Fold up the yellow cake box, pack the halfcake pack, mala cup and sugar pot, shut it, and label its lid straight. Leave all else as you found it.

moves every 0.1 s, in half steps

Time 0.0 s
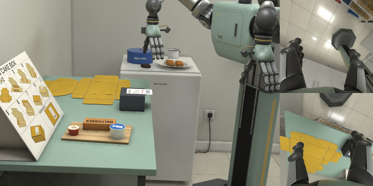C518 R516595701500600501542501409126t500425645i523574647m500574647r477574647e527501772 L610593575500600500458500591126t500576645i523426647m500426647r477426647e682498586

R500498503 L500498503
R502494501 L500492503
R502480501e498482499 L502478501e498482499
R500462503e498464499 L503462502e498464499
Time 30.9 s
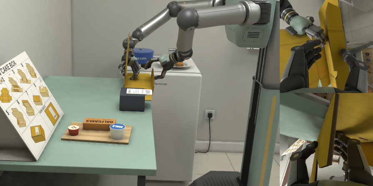C518 R489636751507561421592526528042t500468645i523519646m500528647r477528647e552548826 L517625743425553540547585476052t500549645i523477646m500479646r477479646e552544645

Ri500535504 L495468415497546500500m500501500r500501500e561450368
Rt500505500i500537504 L483480411497556500500i500501500e588482353
Ri500538503 L477488409497560500500t500494500i500497500m500496500r500496500e597498368
R516542499t500505500i500539503 L478494407497558498500t500493500m500496500r500496500e590504400
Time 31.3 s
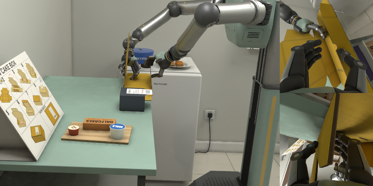C518 R489636751506561421593526527041t500469645i523520646m500528647r477528647e552549826 L516619726446555564535584458045t500542644i523478646m500479646r477479646e568537617

Rt500505499i500540502e502524494 L476496406497558498500t500493500i500498500m500497500r500497500e575508429
Ri500542502e502520491 L476498406496560499500t500494500e547506458
Rt500506499i500543501 L476500406494560498500t500495500i500501500m500501500r500501500e514494485
Ri500543501 L477504412493556500500t500495500i500502500e487482510
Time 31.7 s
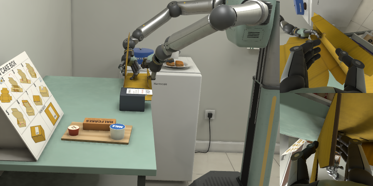C518 R488636751506561421592527527040t500470645i523521645m500528647r477528647e552549826 L513619706478558579514582444040t500534644i523476646m500476646r477477646e579538607

Rt500505499i500544501 L475504420491554505500t500495499m500502499r500502499e471480528
Ri500545501 L481508440485548516500t500497501i500495501m500495501r500495501e468478528
R519542502 L483508454478544529500i500495501m500495501r500495501e473478522
Rt500504499i500545501 L485510461476542534500t500499501e477480523
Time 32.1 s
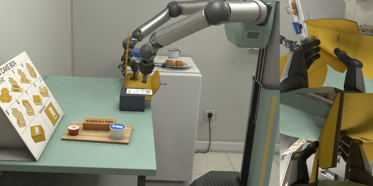C518 R488636750506560421592527527039t500471645i523523644m500528647r477528647e552549826 L508620692499566575483574435038t500530645i523474646m500474646r477474646e574533611

L484512465476540534500e479482521
L483514469477534530500e481486518
Ri500546500 L485512473480528525500e486494515
L489508481487520517500
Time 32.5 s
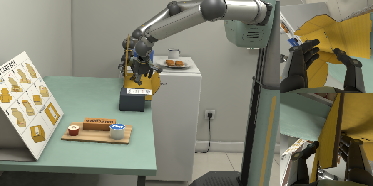C518 R488636750506560420592527527039t500471645i523523644m500528647r477528647e552549826 L505623684501577564450556434039t500530645i523473647m500473647r477473647e571530615

Ri500546500 L493504490493512510500
Rt500503499i500547500 L498500496496506505500
R520540503
hold
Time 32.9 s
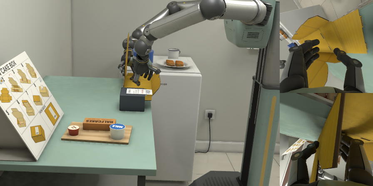C518 R488636750506560420592527527039t500471645i523523644m500528647r477528647e552549826 L505623683501579561443551435039t500530645i523473647m500473647r477473647e570529615

L499500502
L502498507502496497500
R526540505 L516486528512482481500
R530540508t500502500 L532476547520468467500
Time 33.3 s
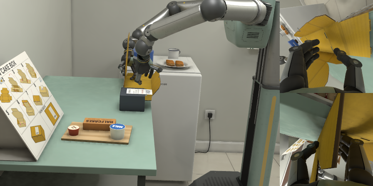C518 R488636750506560420592527527039t500471645i523523644m500528647r477528647e552548826 L507621687502575566455559434039t500530645i523473647m500473647r477473647e571531614

R534540508i500548500 L539470558524462463500
R535540510 L539470558525460464500
R533540510 L539474561525460464500
R531540512 L538480562523458467500
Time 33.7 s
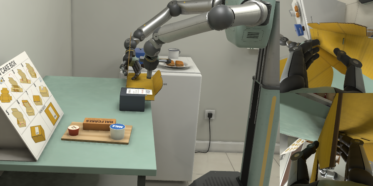C518 R491636751506560420592527528039t500471645i523523644m500528647r477528647e553547828 L515615699499562579494578438039t500530645i523473647m500473647r477473647e578538607

R533540513i500549500 L539488568513450483500
R533538513 L541494575504444495500e537524475
L543498579498440499500e520516487
Ri500549499 L541500582498438499500
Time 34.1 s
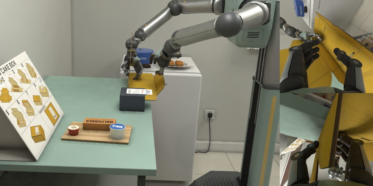C518 R493636751506560420592527528039t500471645i523523644m500528647r477528647e554547830 L524614715469560574524580445039t500530645i523473647m500473647r477473647e585544602

L539502581500440500500
L536500578499440502500
L537504576497440500500
L539508578496442499500e394540618
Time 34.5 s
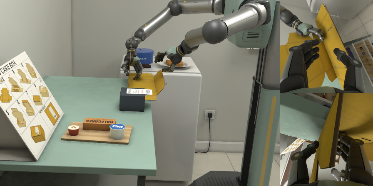C518 R493636751506560420592527528039t500471645i523524644m500528647r477528647e554547830 L532615731441561553547579461039t500530645i523473647m500473647r477473647e574552613

L534518574497456500500e404544631
L531528574499470502500e437574628
Rt500502500 L526534561499482502500e463568603
L520532546
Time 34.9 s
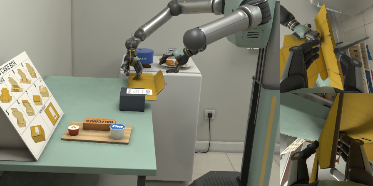C518 R493636751506560420592527528039t500471645i523524644m500528647r477528647e553547830 L538621745431561540553579470039t500530645i523473647m500473647r477473647e559565638

L512528530
L508520519
Rt500501499 L504510511
hold
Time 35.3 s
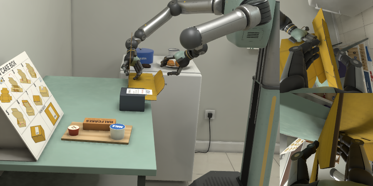C518 R493636751506560420592527528039t500471645i523524644m500528647r477528647e554547830 L540624749431561539553579470039t500530645i523473647m500473647r477473647e557565645

hold
Rt500501500
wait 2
L499500502
L498500503
hold
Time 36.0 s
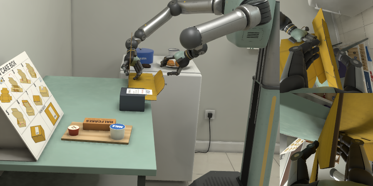C518 R493636751506560420592527528040t500470645i523524644m500528647r477528647e554547830 L539624749431561539553579470039t500530645i523473647m500473647r477473647e556565645

hold
L489510504t500499500
L476520504500498500500
L471524505
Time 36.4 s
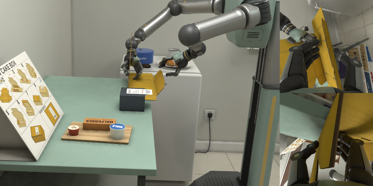C518 R493636751506560420592527528040t500470645i523524644m500528647r477528647e554547830 L537626749431561539553579471039t500529645i523473647m500473647r477473647e554561647

L474520505500498500500t500498500i500502500m500502500r500502500e488474519
L470500502t500497500i500501500e496488502
L468482498t500493498i500504499m500504499r500504499e505498486
L462480496t500497500i500503500m500503500r500503500e504492485
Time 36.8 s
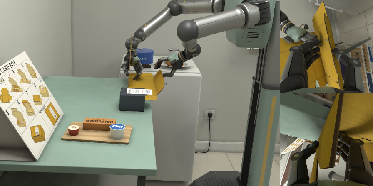C518 R493636751506560420592527528040t500470645i523524644m500528647r477528647e553547830 L530627750430561538553579471035t500527645i523474646m500475647r477475647e553558648

L458486498500500503500i500501500m500501500r500501500
L456496499501500506500t500491497i500503499m500504499r500504499
Rt500502500 L460504497502500507500t500493498i500502499m500502499r500502499
L472504496t500497499i500501500m500501500r500501500
